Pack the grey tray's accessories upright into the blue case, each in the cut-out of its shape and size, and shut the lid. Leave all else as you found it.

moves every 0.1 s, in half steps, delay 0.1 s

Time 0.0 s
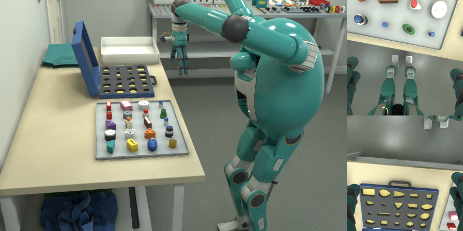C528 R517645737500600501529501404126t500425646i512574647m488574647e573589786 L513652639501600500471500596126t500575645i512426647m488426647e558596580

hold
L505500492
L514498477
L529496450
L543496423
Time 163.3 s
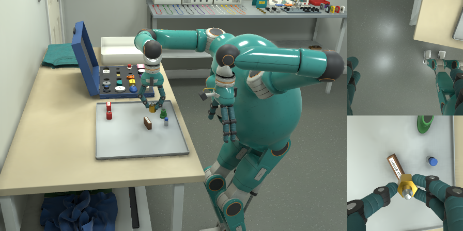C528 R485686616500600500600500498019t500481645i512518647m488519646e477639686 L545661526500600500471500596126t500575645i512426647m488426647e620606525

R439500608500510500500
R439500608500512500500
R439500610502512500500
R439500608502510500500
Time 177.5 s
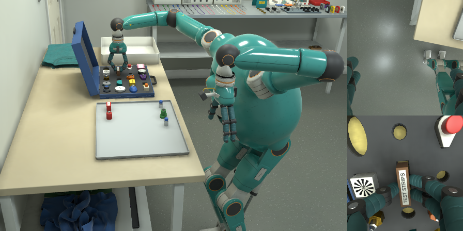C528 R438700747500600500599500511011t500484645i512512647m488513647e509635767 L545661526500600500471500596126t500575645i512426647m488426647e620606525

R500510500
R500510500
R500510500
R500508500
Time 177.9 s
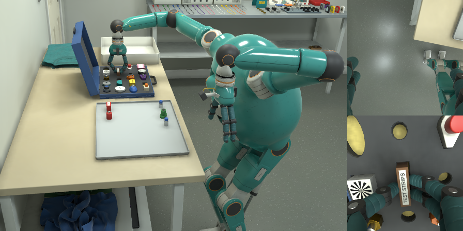C528 R438702747500600500599500512011t500484645i512512647m488513647e509636767 L545661526500600500471500596126t500575645i512426647m488426647e620606525

hold
hold
hold
Rt500504499i500497499m500497499
Rt500501500i500499500m500499500
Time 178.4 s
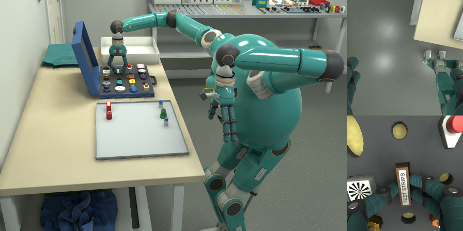C528 R438703747500600500599500512012t500484645i512512647m488513647e509636767 L545661526500600500471500596126t500575645i512426647m488426647e620606525

Rt500499500i500502500m500502500
Rt500497500i500503500m500503500
Rt500496500i500504500m500504500
Ri500504500m500504500
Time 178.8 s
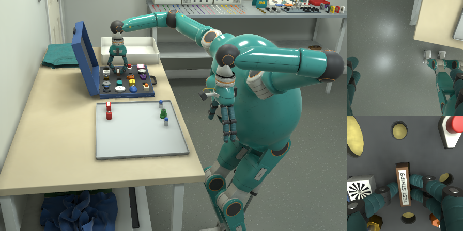C528 R438703747500600500599500512016t500482646i512515647m488515647e509636767 L545661526500600500471500596126t500575645i512426647m488426647e620606525

Rt500499500i500505500m500504500
hold
hold
Rt500499500
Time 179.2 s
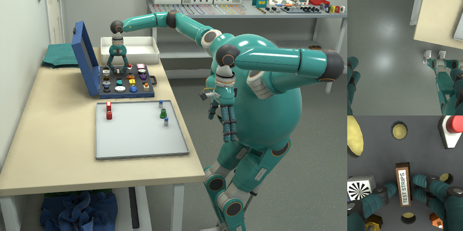C528 R438703747500600500599500512023t500480646i512520647m488520647e509636767 L545661526500600500471500596126t500575645i512426647m488426647e620606525

R500490500
R502476498
R513460481
R529450454
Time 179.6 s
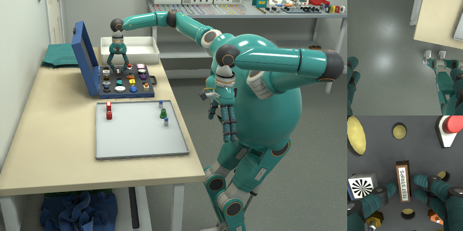C528 R439698745500600500599500512024t500479646i512520647m488520647e510634767 L545661526500600500471500596126t500575645i512426647m488426647e620606525

R547456427
R562474406500498500500
R569490393
R571496391500498498500e496490494
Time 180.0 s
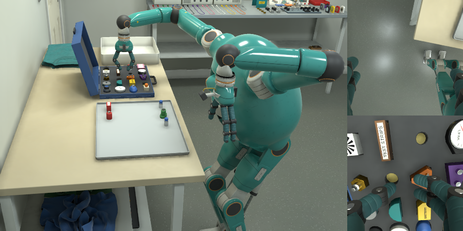C528 R451692726499600500599500513024t500479646i512520647m488520647e513630769 L545661526500600500471500596126t500575645i512426647m488426647e620606525

R571500389
R573500387
R573502389500498500500
R571500391
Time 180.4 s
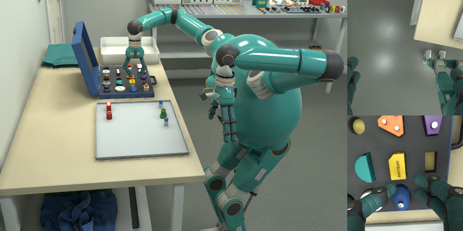C528 R464692706499600501599500513024t500479646i512520647m488520647e510631766 L545661526500600500471500596126t500575645i512426647m488426647e620607525

R571500391498498498500
R571500389498498498500
R571500391500498498500
R571500391e426528409
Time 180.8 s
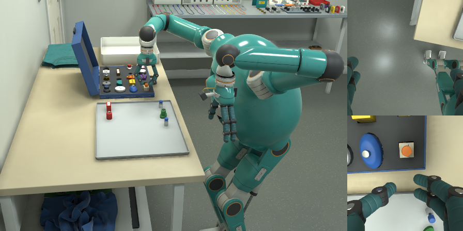C528 R480692682499600501599501515024t500479646i512520647m488520647e498637757 L545660526500600500471500596126t500575645i512426647m488426647e620607525

R566502401e436520406
R556504416e450514411
R540510439500498498500
R524518464
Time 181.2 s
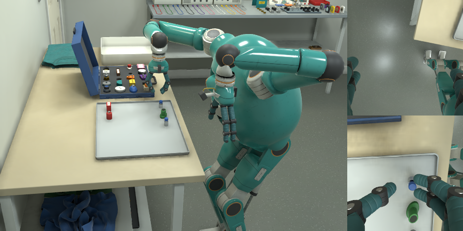C528 R493692661499600501599501516024t500479646i512520647m488520647e482642734 L545660526500600500471500596126t500575645i512426647m488426647e620606525

R511518483
hold
hold
hold
R500508500
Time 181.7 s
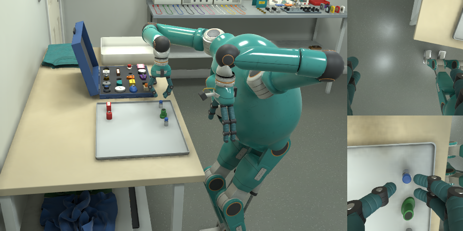C528 R495695659499600501599501516024t500479646i512520647m488520647e481644732 L545661526500600500471500596126t500575645i512426647m488426647e620606525

R500518500500502500500
R500528500
R500534500
R500530500
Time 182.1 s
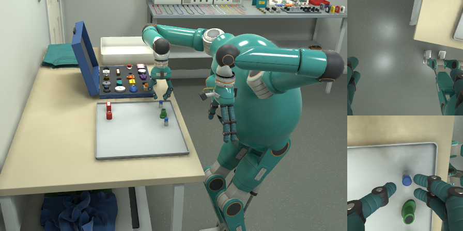C528 R495699659499600501599500515024t500479646i512520647m488520647e481647732 L545661526500600500471500596126t500575645i512426647m488426647e620606525

R500520500
hold
R500502500
hold
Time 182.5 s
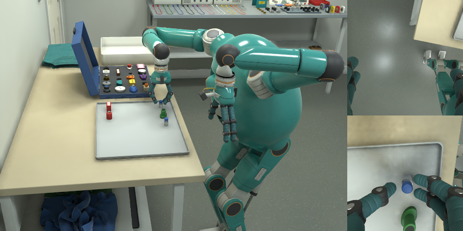C528 R495703659499600501599500516024t500479646i512520647m488520647e481649732 L545661526500600500471500596126t500575645i512426647m488426647e620606525

R500500500
Rt500505500i500495500m500495500
Rt500506500i500494500
Rm500494500
Rt500506500i500494500m500494500
Rt500506500i500494500m500494500
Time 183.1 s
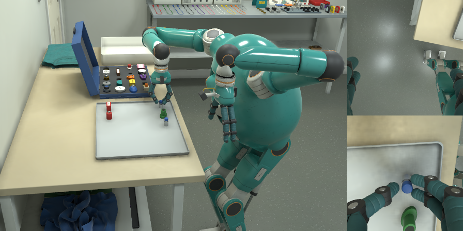C528 R495703659499600501599500515014t500484646i512515647m488515647e481649732 L545661526500600500471500596126t500575645i512426647m488426647e620606525

Rt500506500i500494500m500494500
Rt500501499i500499499m500499499
Rt500504498i500497498m500497498
Rt500507496i500494497m500495497
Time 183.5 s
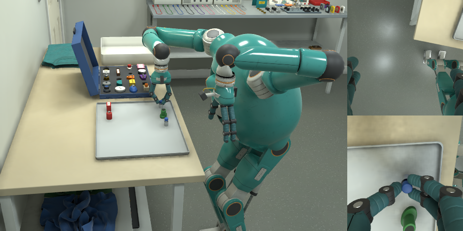C528 R495703659499600501599500516007t500487646i512512647m488512647e481649732 L545661526500600500471500596126t500575645i512426647m488426647e620606525

hold
Ri500495498
Rt500506498
hold
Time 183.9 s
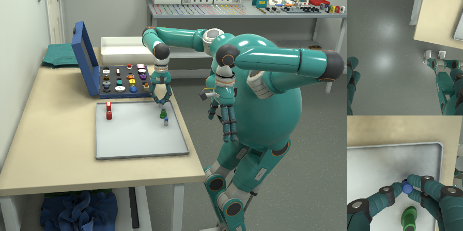C528 R495703659499600501599500515005t500489645i512511647m488511646e481649732 L545661526500600500471500596126t500575645i512426647m488426647e620606525

hold
R500484500
R498464504
R487442521
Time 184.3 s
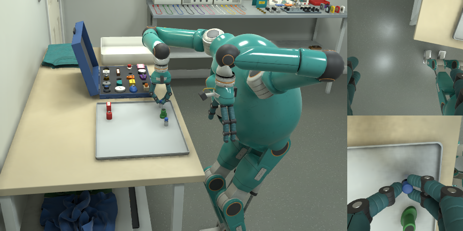C528 R495700659499600501599500515005t500488645i512511646m488511646e481647732 L545661526500600500471500596126t500575645i512426647m488426647e620606525

R475432542
R459438571
R446452594
R439470606
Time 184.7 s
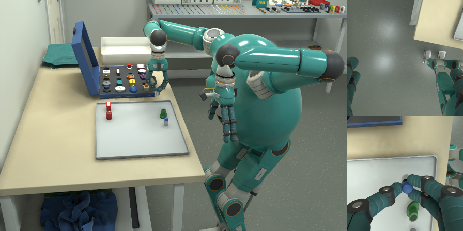C528 R490689668499600501599501515005t500488645i512511646m488511646e486640742 L545661526500600500471500596126t500575645i512426647m488426647e620606525

R437484608
R435494611
R435498611
R435500611
